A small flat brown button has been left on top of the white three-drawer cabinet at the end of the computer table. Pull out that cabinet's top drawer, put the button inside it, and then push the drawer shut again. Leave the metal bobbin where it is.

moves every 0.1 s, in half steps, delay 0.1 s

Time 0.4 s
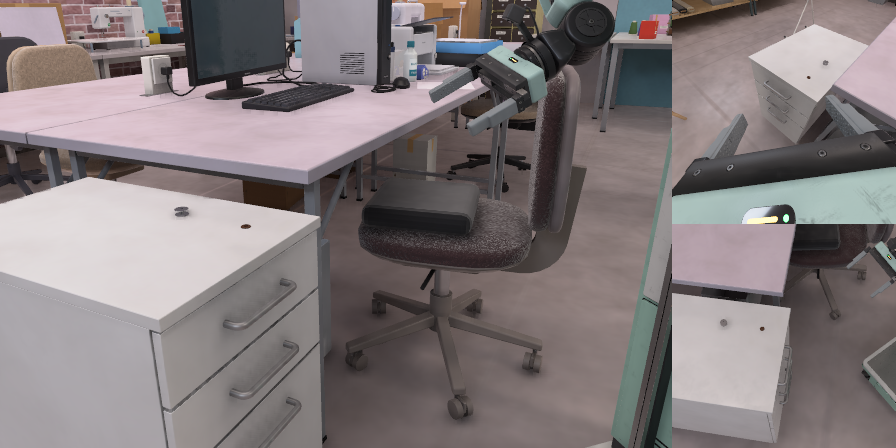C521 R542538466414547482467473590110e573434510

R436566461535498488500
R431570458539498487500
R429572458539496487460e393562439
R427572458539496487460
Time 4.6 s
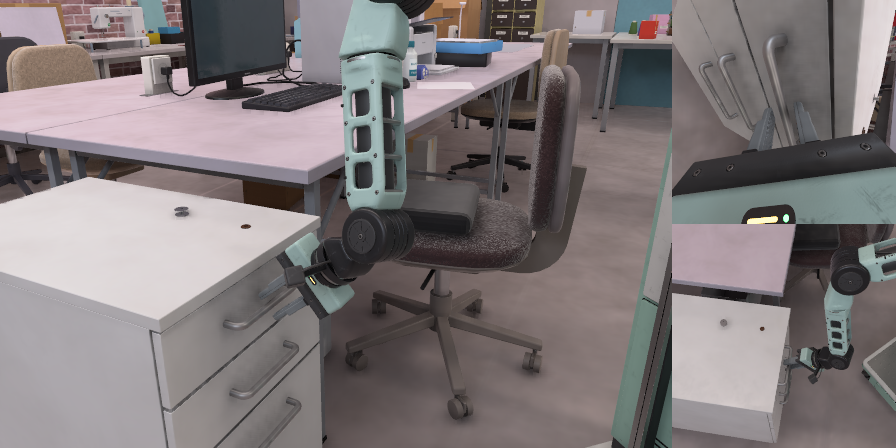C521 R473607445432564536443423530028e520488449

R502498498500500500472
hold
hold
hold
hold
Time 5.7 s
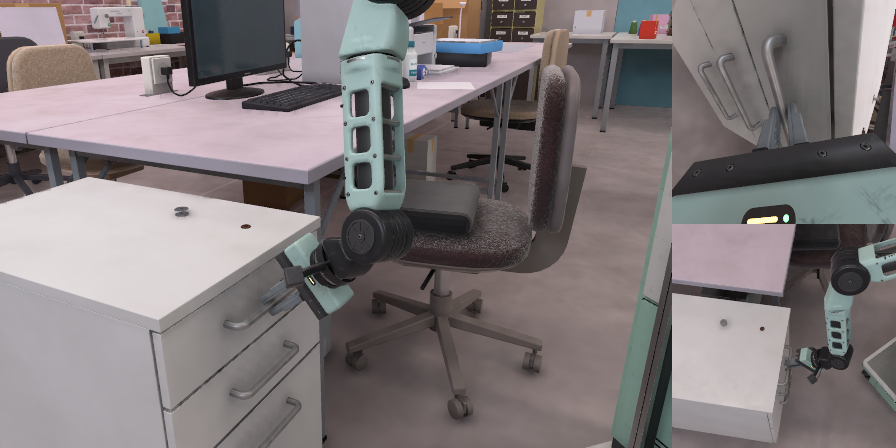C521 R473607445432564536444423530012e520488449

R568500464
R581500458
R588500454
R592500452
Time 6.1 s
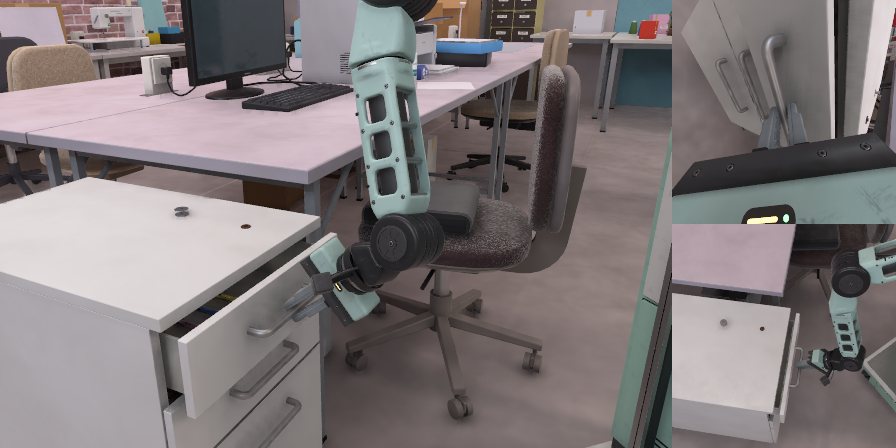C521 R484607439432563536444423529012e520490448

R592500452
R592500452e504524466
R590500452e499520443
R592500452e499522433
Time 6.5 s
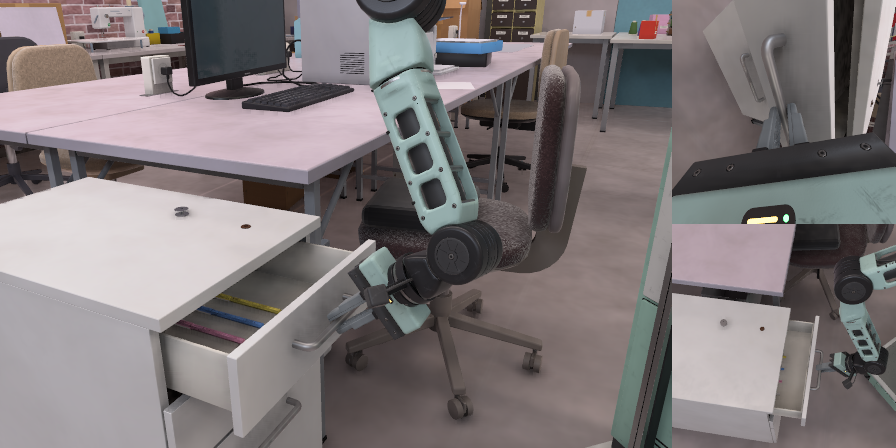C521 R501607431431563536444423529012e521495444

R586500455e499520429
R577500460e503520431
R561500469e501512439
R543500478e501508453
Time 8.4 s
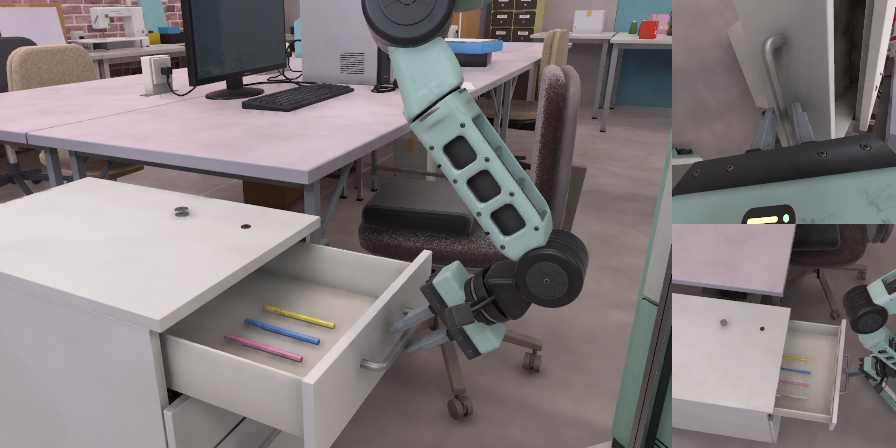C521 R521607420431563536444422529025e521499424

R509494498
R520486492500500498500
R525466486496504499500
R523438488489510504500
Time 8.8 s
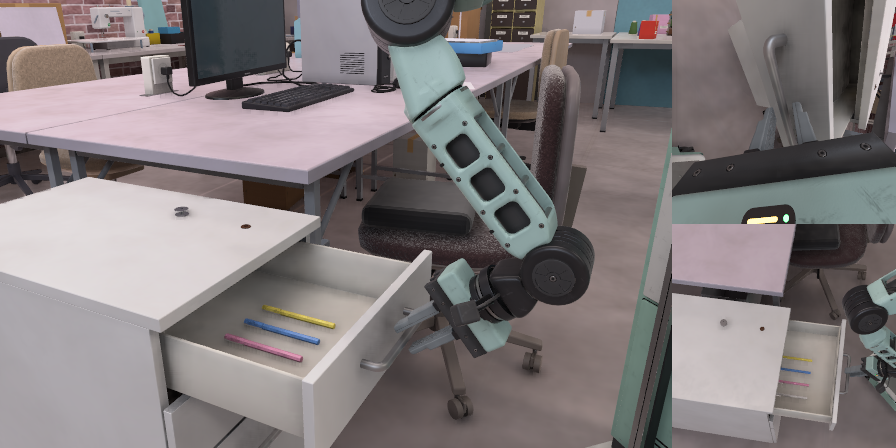C521 R523605419432564536443423529025e521499424

R514416492484518511500
R504404499479524514500
R493406507477526516523
R483414515475528516500
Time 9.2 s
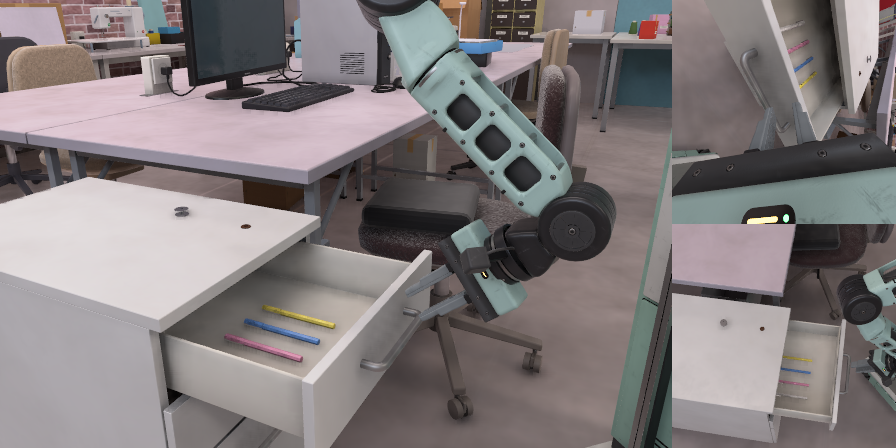C521 R526590417432564537453424545025e518492429

R473430523475528516500
R463450534475528516500
R455468544475528516500
R448482551475528516500
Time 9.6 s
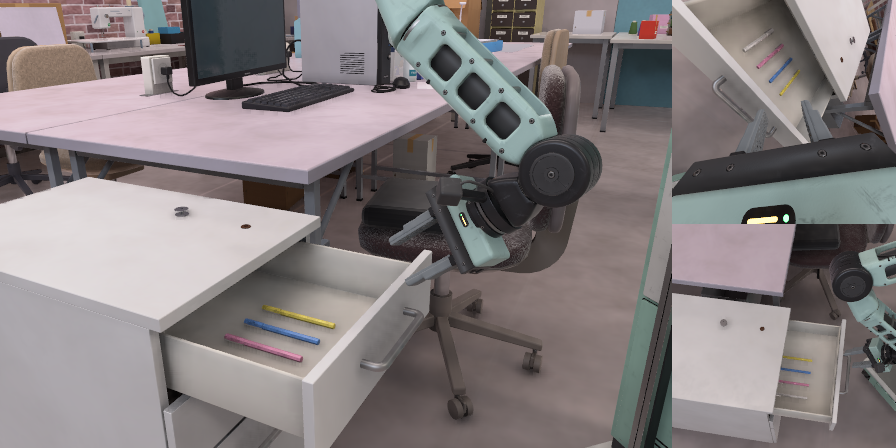C521 R520578423433563539471430565048e516482441

R443492554475526516500
R440496558475526516500
R440496558475526516500
R440498558475526514500
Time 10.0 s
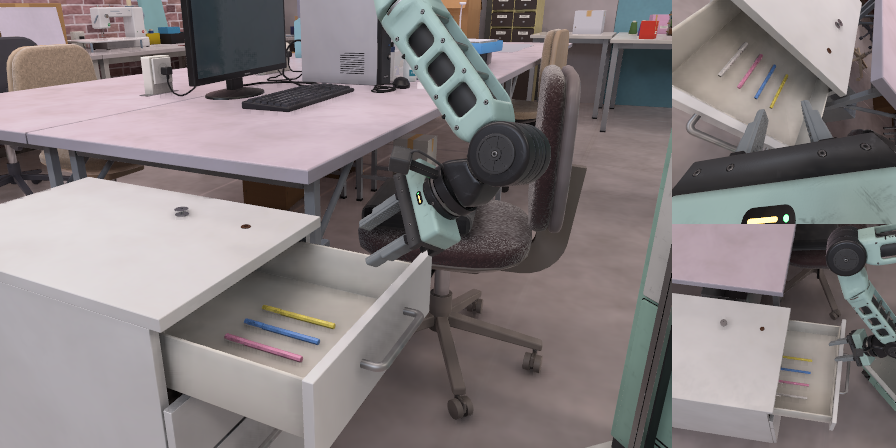C521 R509576433434563540491440580048e519475456

R443498556475526514500
R443496556475528514500
R441496556475528516500
R441496556475526516500
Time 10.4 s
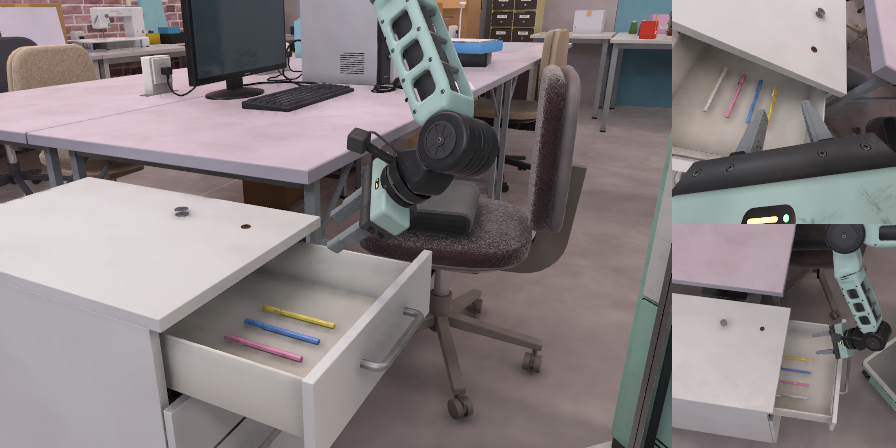C521 R497576445435564541511454588048e524471469

R443496556475526516500e530488548
R442496558475526516500e528488544
R441496556475526516500
R441496556475528516500
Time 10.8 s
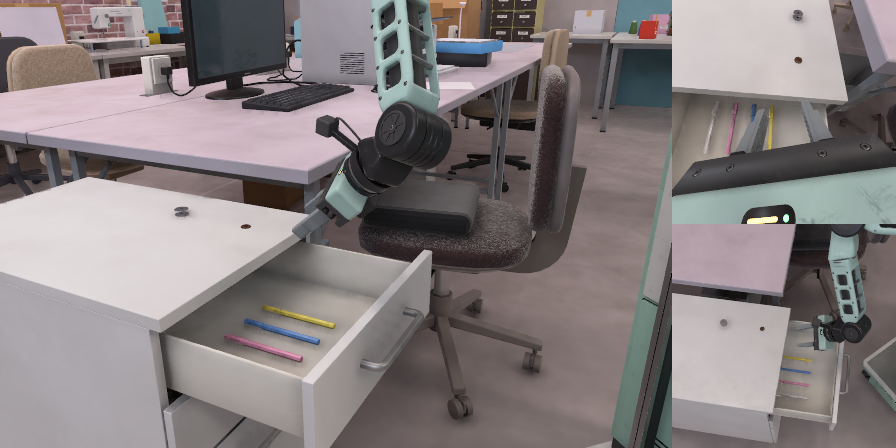C521 R485576456436564542531472591048e530469479

R441496556475528514500
R440498558475526514500
R436504561477524514500
R433516565481520513500
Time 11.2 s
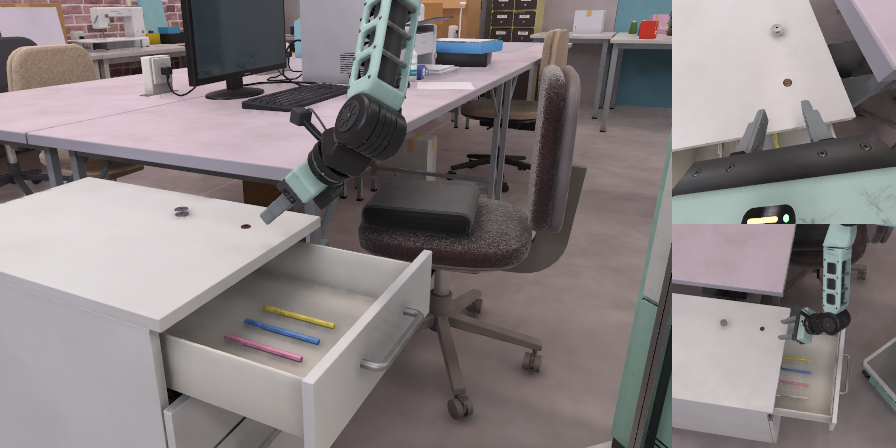C521 R473576467438566543550491586048e535469486

R438524559488514508500
R453522544
R473514523498500502500
R488506510
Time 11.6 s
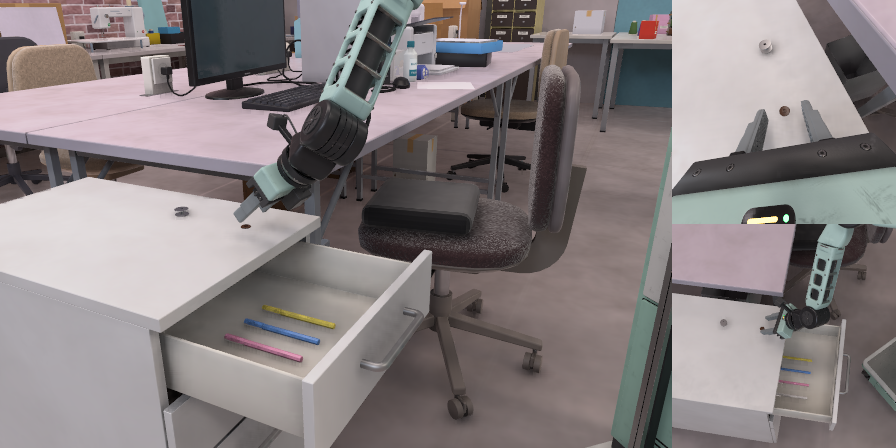C521 R462580478438566543557499582048e537474487

R497500504
R502498500500500500500
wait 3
R500498498500500500497
R498502500
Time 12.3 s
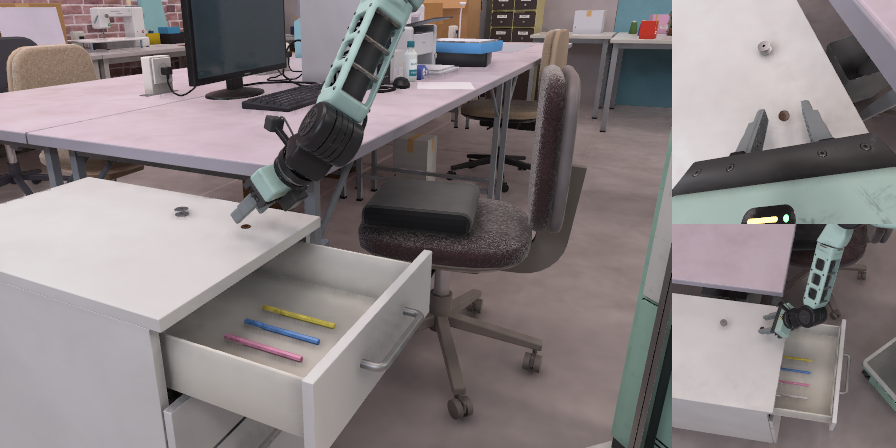C521 R461581479438566543557500582048e537474487

R496504501
R494506501500500500497
R494504501
R494504501500500500497
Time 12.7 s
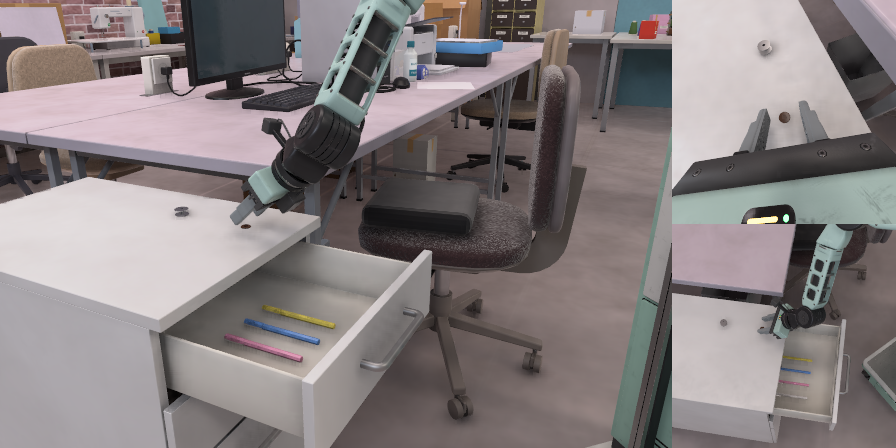C521 R460582479438566543557500582042e537475486

R496504501
R498506500500500500497
R500506500
R500504500502500500497
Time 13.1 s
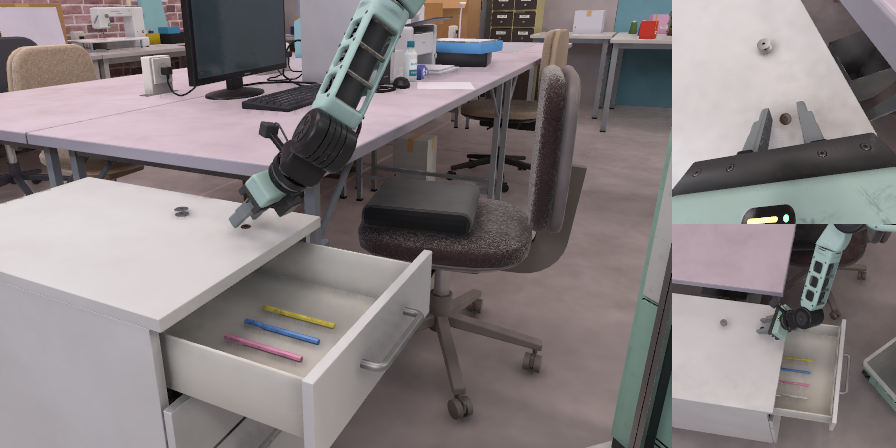C521 R459584479438566542557500582036e537477485

R500502500
R500502498500500500497
R502504498
R502504498
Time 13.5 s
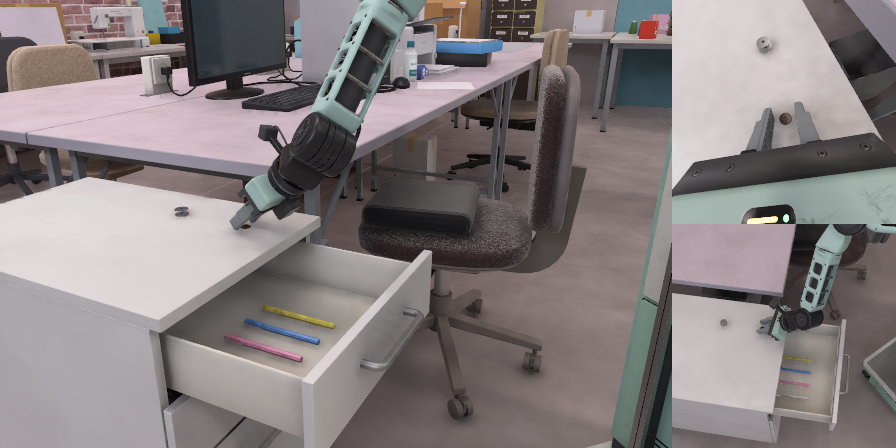C521 R459585479438566543557500582030e536478485

R502498498
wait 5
R502498500500500500497
hold
hold
hold
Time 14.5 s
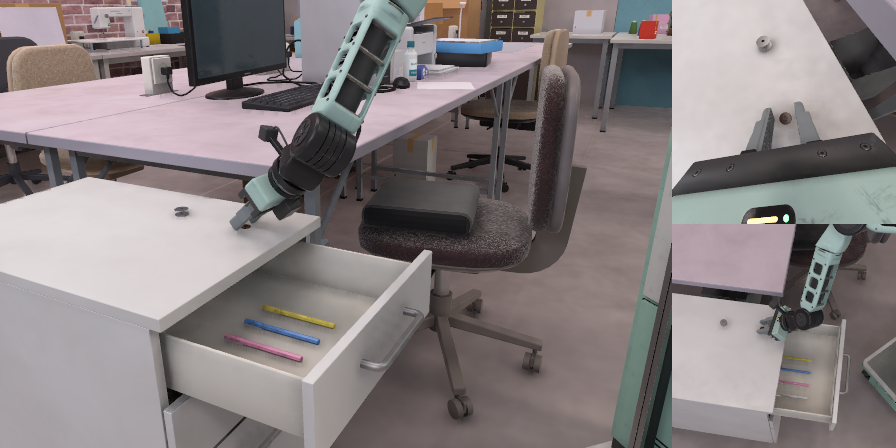C521 R459585479438566542557500582027e537478485

R502496500502500500497
hold
R502498498500500500497
hold
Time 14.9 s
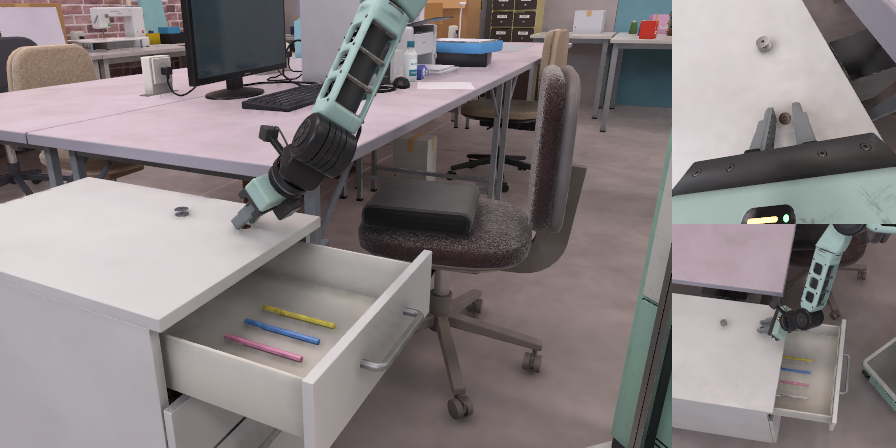C521 R459585479438566543557499582021e537478485

R502498498500500500497
hold
R502498500500500500497
hold
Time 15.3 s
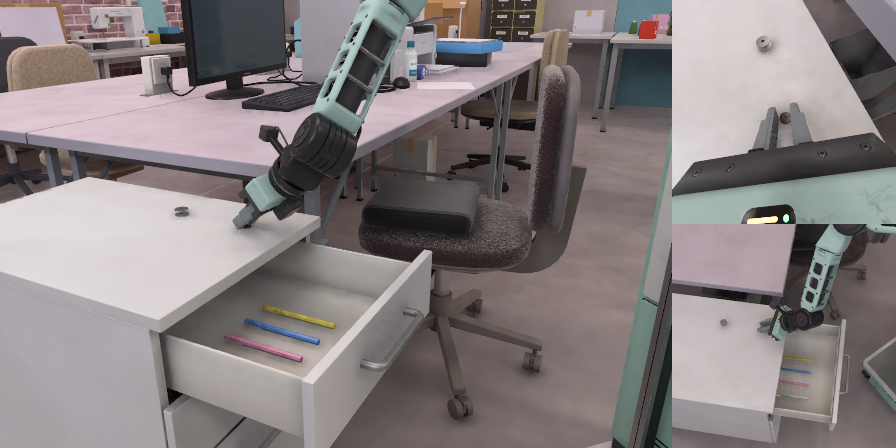C521 R459585479438566543557500582017e537478485

hold
R500492498
R500482498
R500466498
R502454500
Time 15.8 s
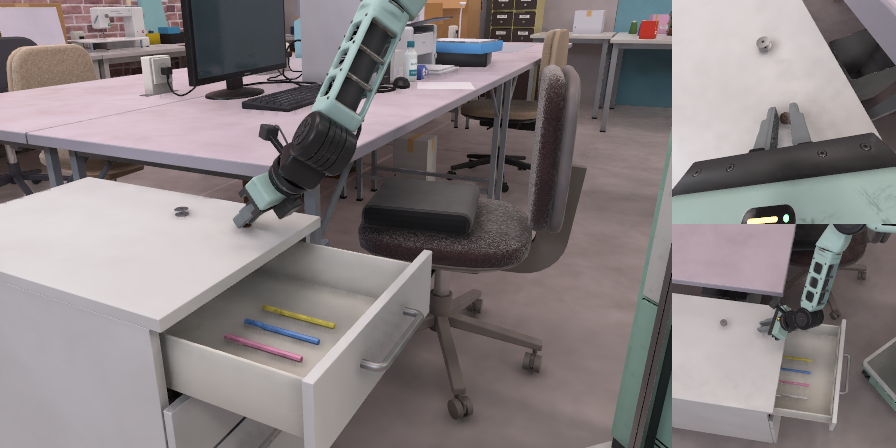C521 R459584479438566543557500582017e537477485

R500460500
R500476498
R500492498
hold
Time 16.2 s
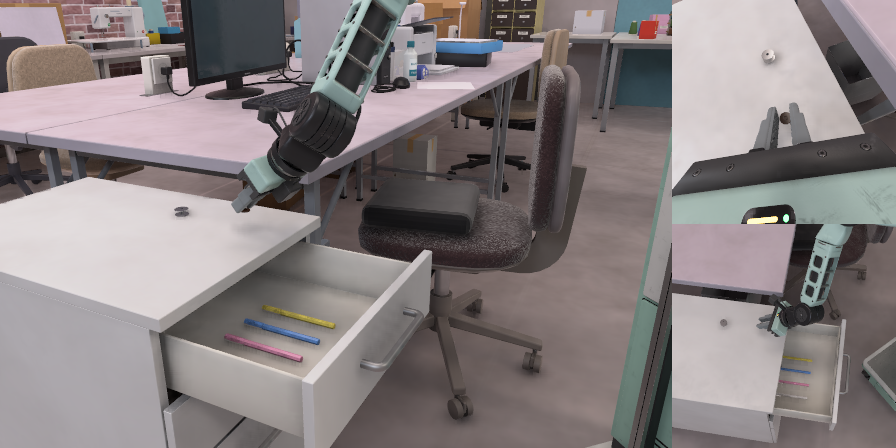C521 R459578479438566543557500582017e537472487

hold
hold
Re488488490
Re479478482
R502496498e472472474
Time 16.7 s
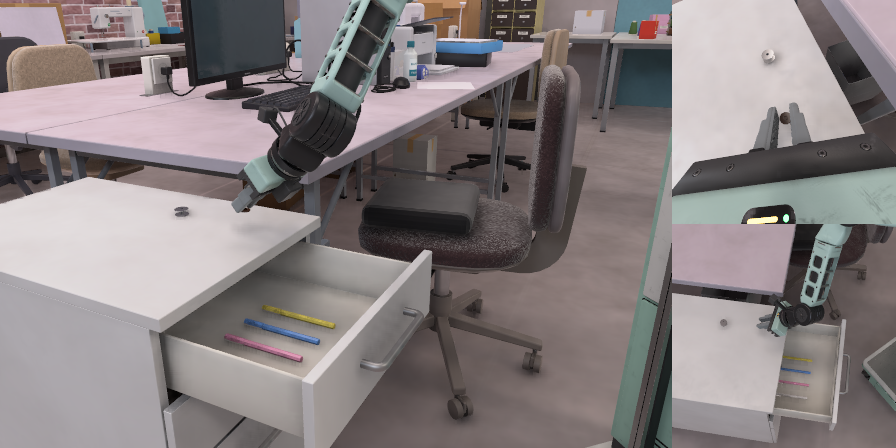C521 R459578479438566543557500582017e536471486

R513496494500502500500e491486492
R527496489498506498500
R552496481497512495500
R575492469495516495500
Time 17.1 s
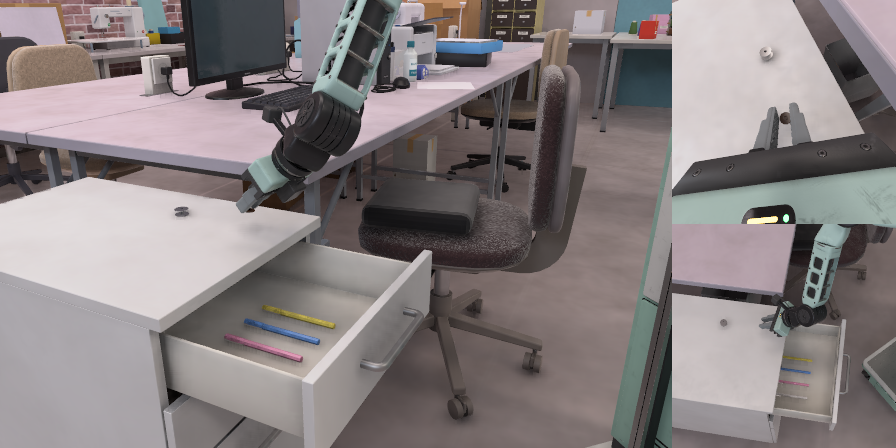C521 R462578478440567544559500581017e534468484

R597494459493520493500
R606502455493522493500
R603528460493522493500
R588558466495518493500
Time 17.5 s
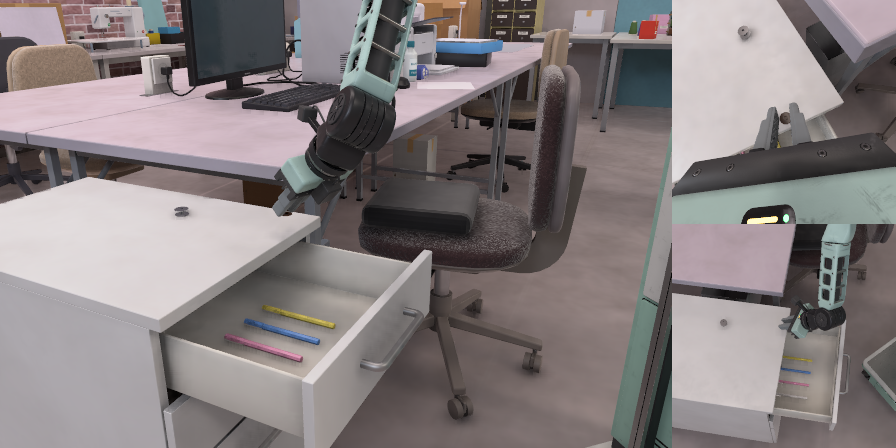C521 R480578471449572548569501573017e536467487

R557588476497512495500
R529606487498506498500
R511606496
R504600499
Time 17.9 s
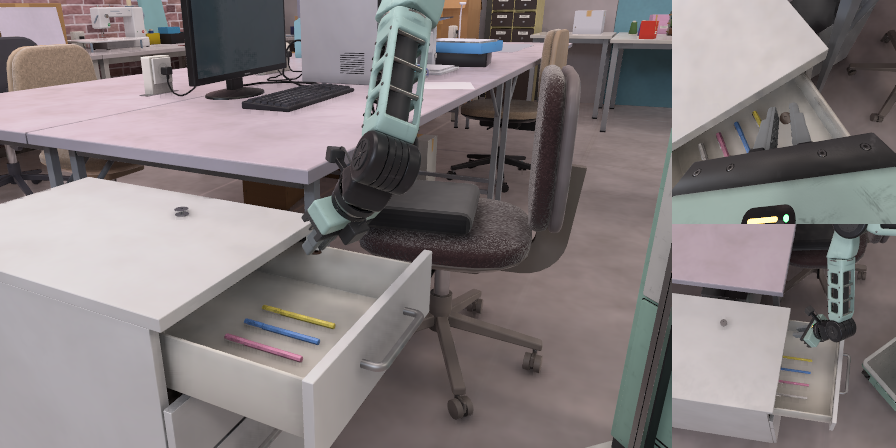C521 R490595467455574550574500567017e538481485

R502580498500500500500e502562466
R503564496e493542464
R502544498e486524467
R502534498e487516471
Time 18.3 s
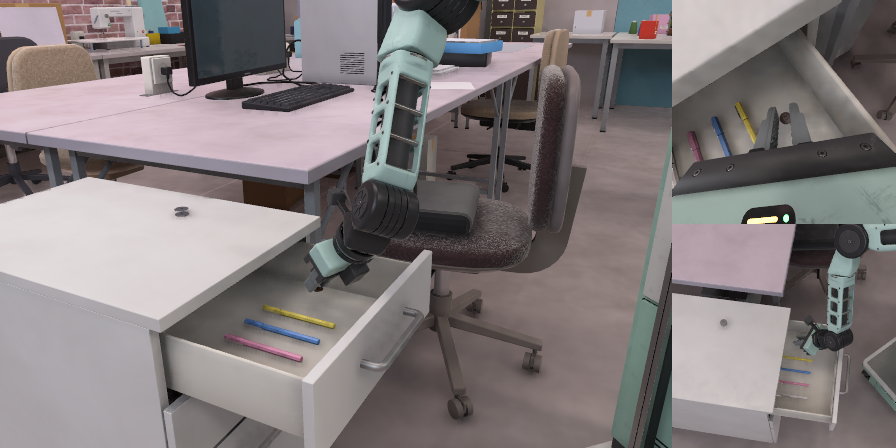C521 R490611467455574550574500567017e538494478

R500518500e493508482
hold
hold
hold
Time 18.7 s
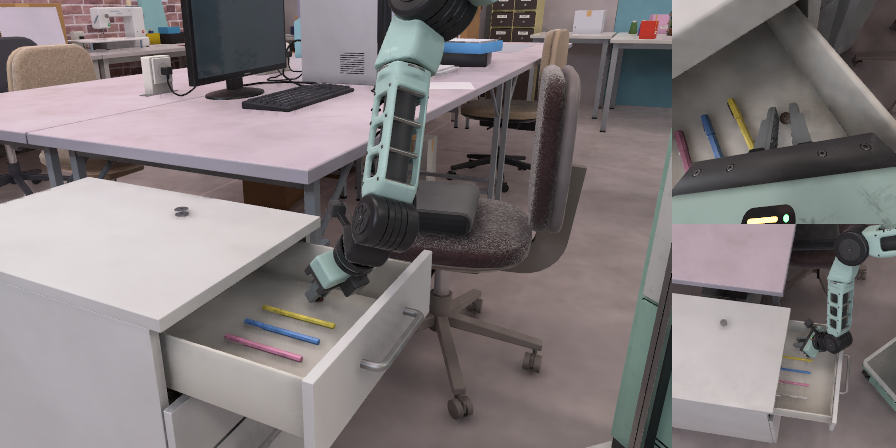C521 R490614467455574550574500567017e536496474

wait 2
Re484490487
Re467480469
R500498498e457472457
Re456472451
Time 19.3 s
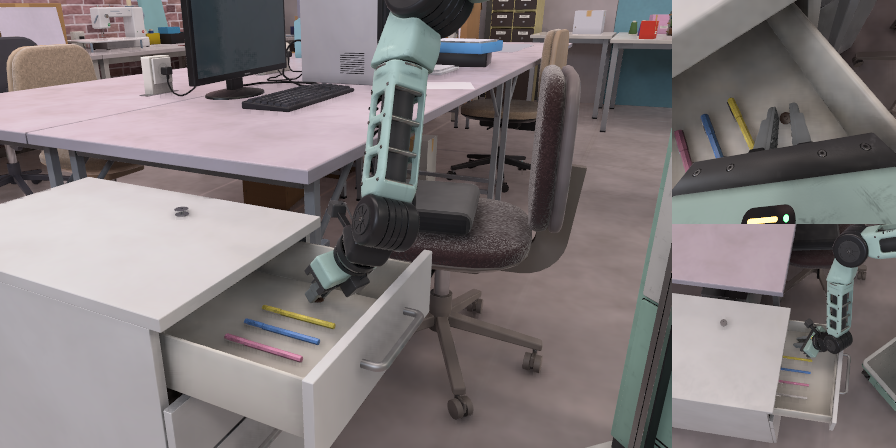C521 R490614467455574549574500568017e534494471

Re464478454
R500500500e474486463
R502504500e486496475
R502504500
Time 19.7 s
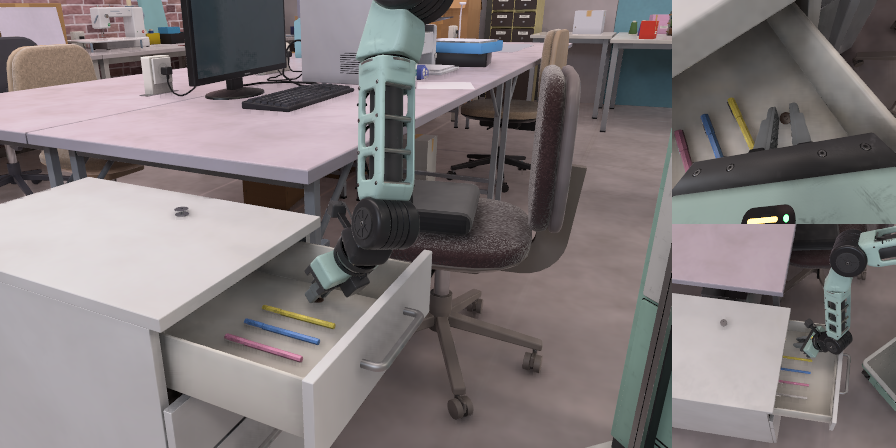C521 R490615467455574549574500567017e527490463

R502504498
R502504498
R500504498
R500506500
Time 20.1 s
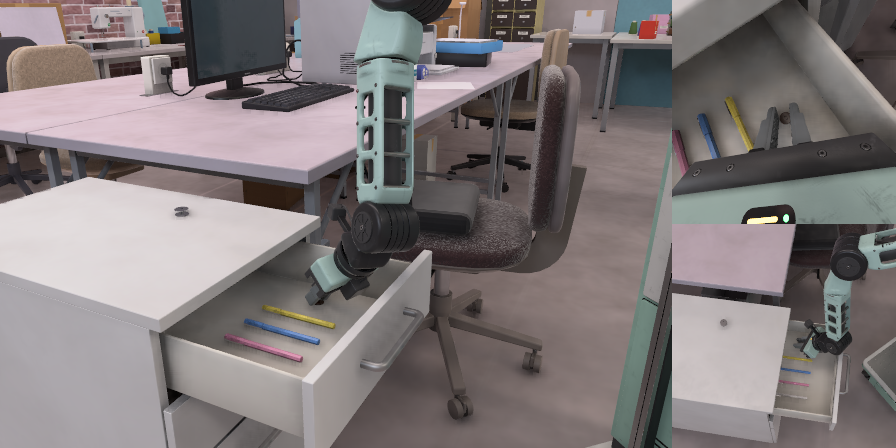C521 R490616467455574550574500567017e526491461

R500498500
hold
hold
hold
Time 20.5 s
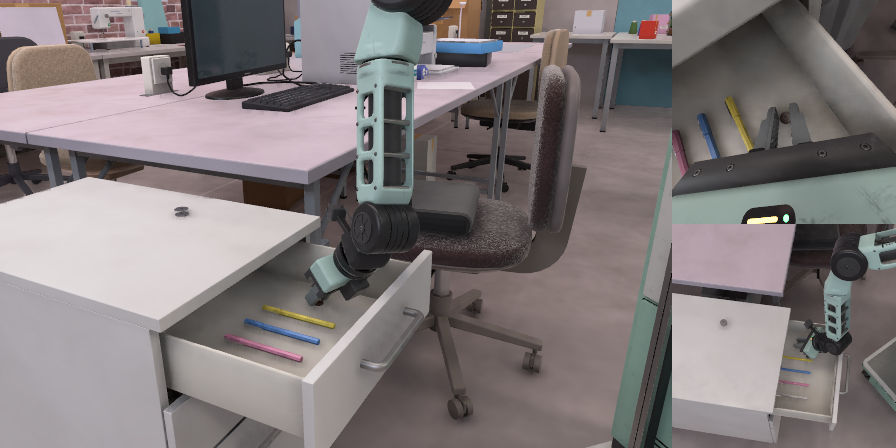C521 R490616467455574550574500567017e526491461

hold
hold
R502498498500500500511
hold
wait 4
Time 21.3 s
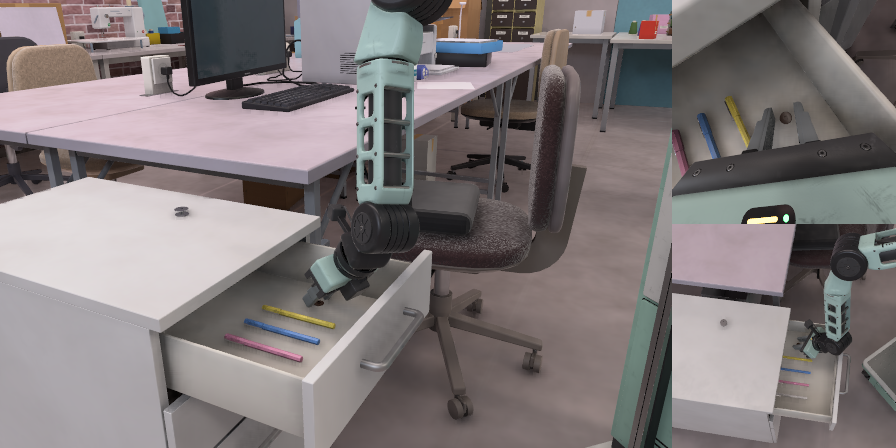C521 R490616467455574550574500567028e526491461

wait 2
R500488500
R502474500e504484523
R503448496e511470547
R508428489500498500500e520462565
R517410475500494502500e517448562
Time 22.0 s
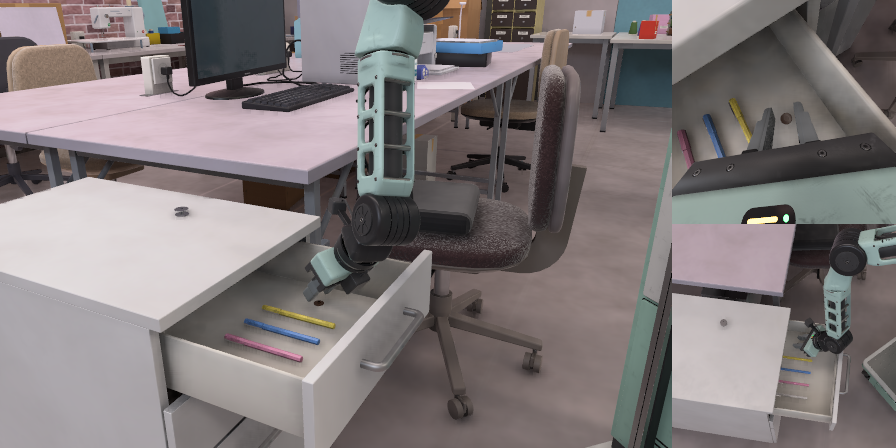C521 R490612466455574550574500567028e527488465

R527402462502490502500e504440542
R538400448502488502500
R546406439502486502500
R556426427504484503500
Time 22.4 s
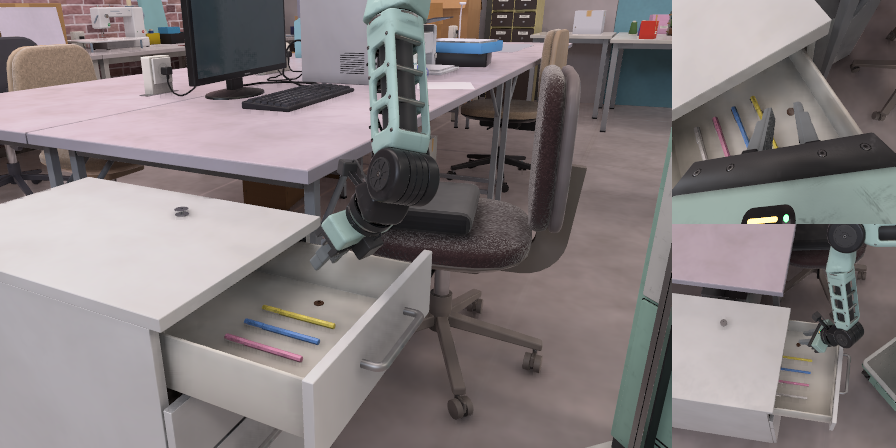C521 R495594460452574547570500571028e528477474

R565452417504482503500
R572480408503480505500
R575498406503478505500e480548443
R577510405503478505500
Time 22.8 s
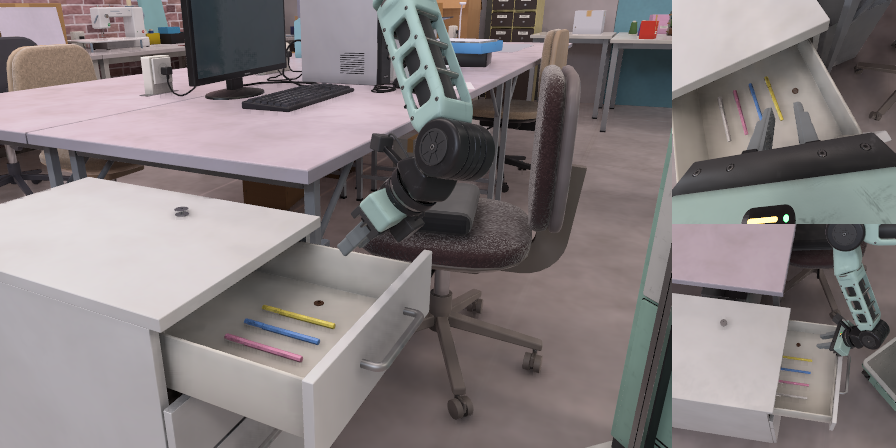C521 R506583445445572542561500579028e526474471

R575514406504480503500
R564524422502484502500
R550538440502486502500e501566441
R531554463e496550434
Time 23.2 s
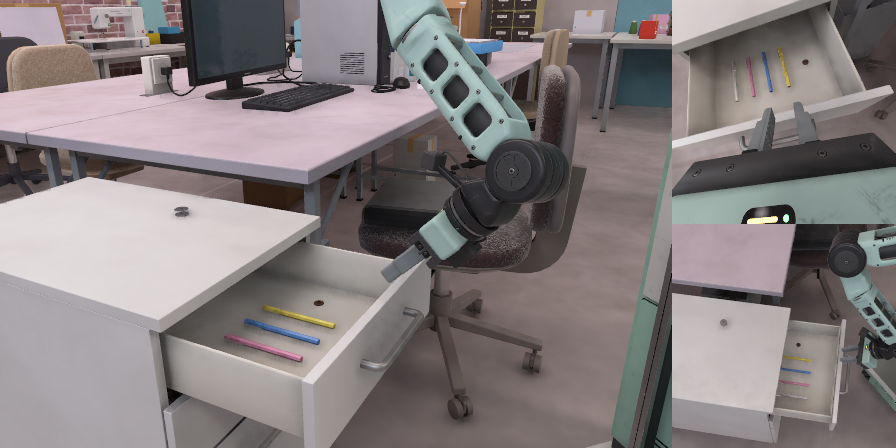C521 R520586427438570536550500586028e523487459

R517560483e491534427
R498552498e492518446
R487540506e492506466
R477520512e498498500
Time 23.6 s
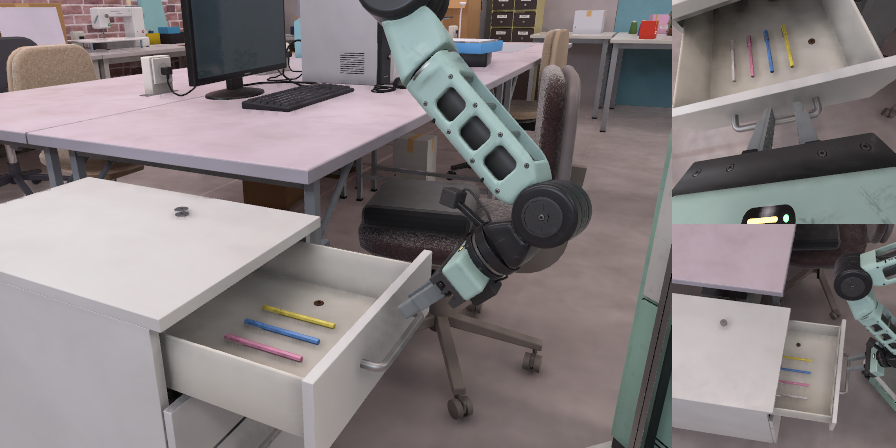C521 R524597423436569534547500588028e522494447

R470506517e501490518
R461500521e505488538
R450498525e512488553
R433498534e524490578
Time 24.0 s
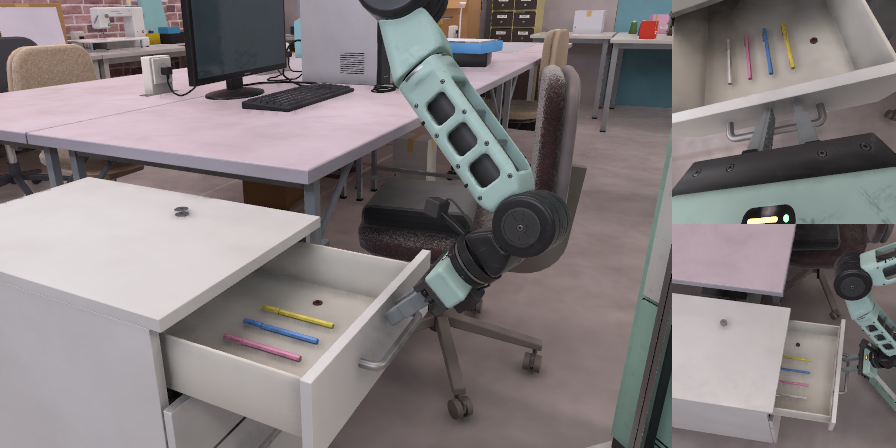C521 R518600426437570534547500588028e522493449

R419498542e537496593
R410498546e542498591
R407498550e529490564
R407496550
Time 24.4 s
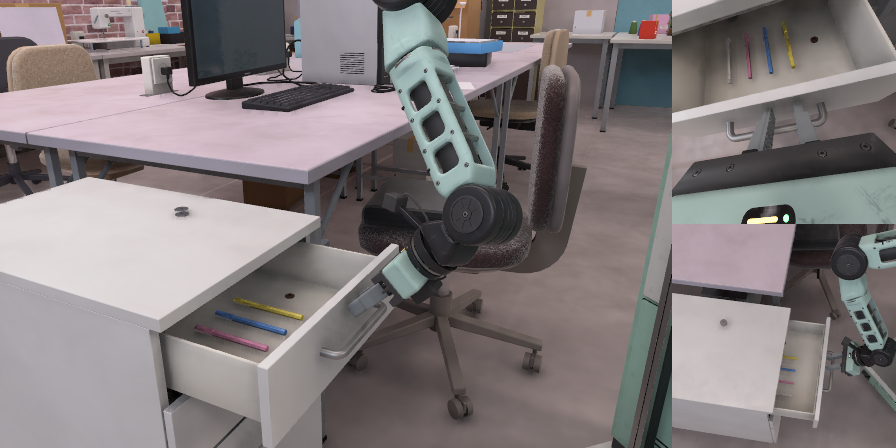C521 R505600433437570534547500588028e528492464

R410496548
R412496546
R417494543
R430494538
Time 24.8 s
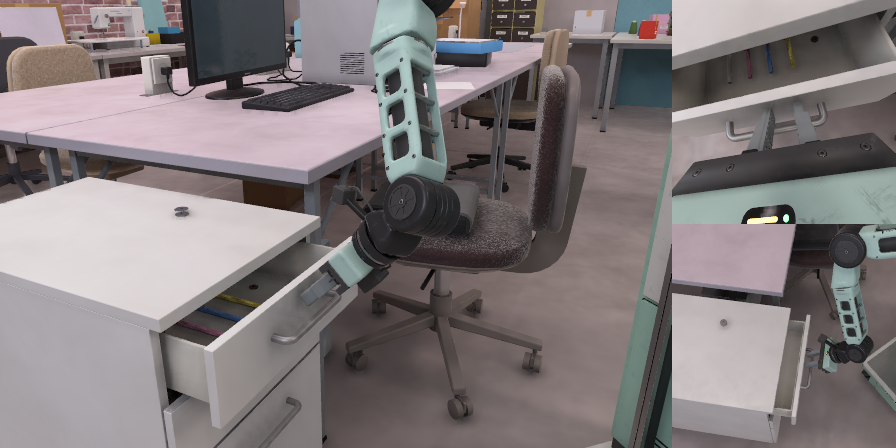C521 R488600441437570533547500588028e529488469

R441494532
R459494523
R470494517
R482496511
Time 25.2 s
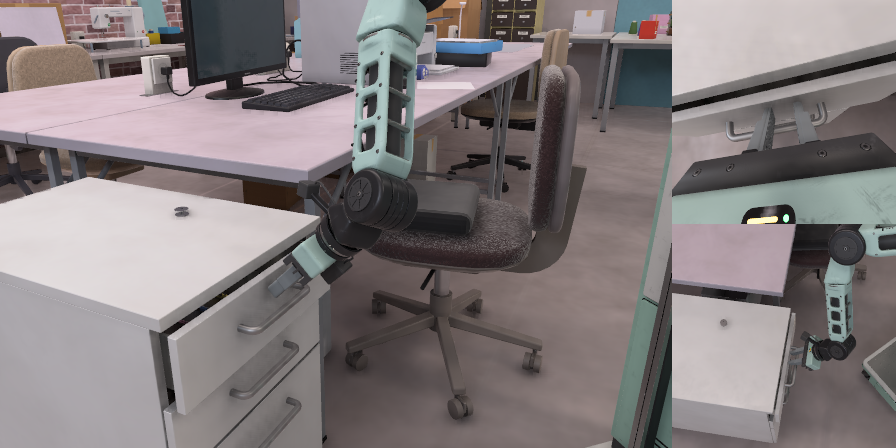C521 R476600448437570533547500588028e528486469

R486496510
R489496506
R493496505
R493496505
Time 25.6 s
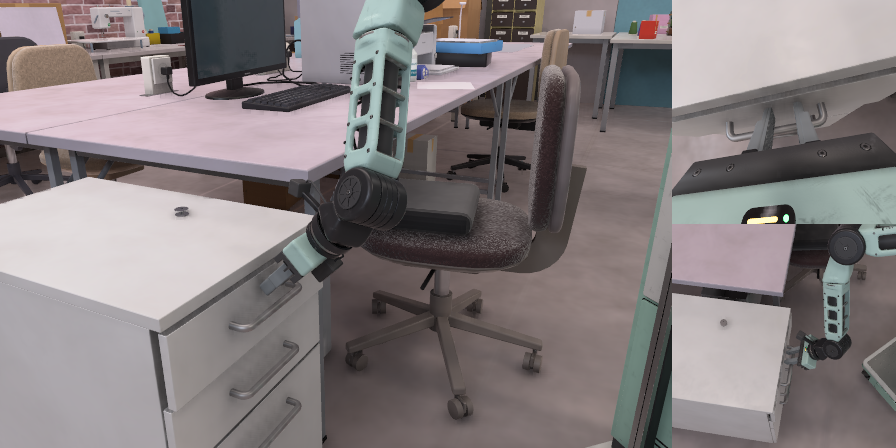C521 R474600449437570533547500588028e528485469

R493496505
R493496505
R493496505
hold
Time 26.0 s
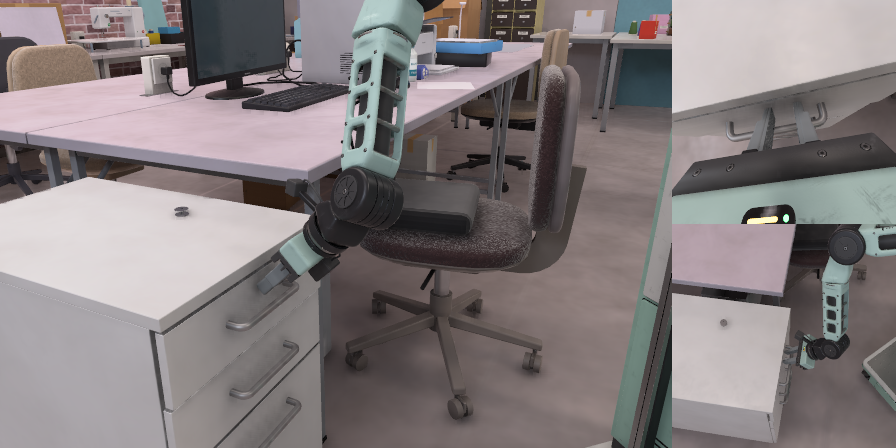C521 R473600450437570533547500588028e528485469

R493496503
R493496505
R493496505
R495496503
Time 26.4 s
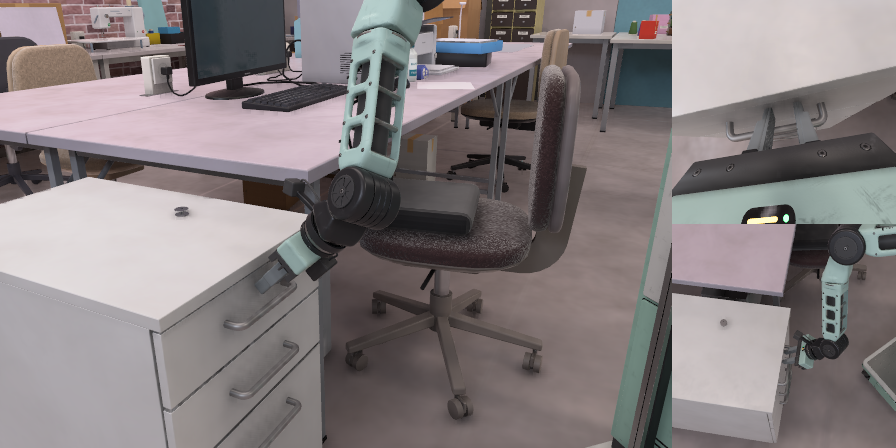C521 R472600450437570534547500588028e528485469

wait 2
R507492497
R520486490502500502540
R545472476500500502540
R565460468500500500540
